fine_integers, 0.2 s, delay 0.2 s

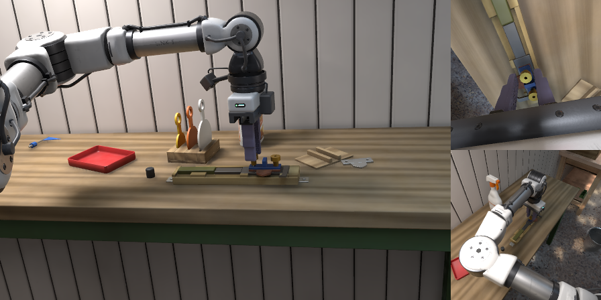R 700 176 61, 0 0 -100, 64 77 0, 26. Base. Camera 342 -650 401, 32 88 -35, 92 -37 -9
69962,17605,6092,10667,29529,-20,2635,0,0,0

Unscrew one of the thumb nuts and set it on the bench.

69927,17589,6076,22985,21373,75,2635,-19,14,0
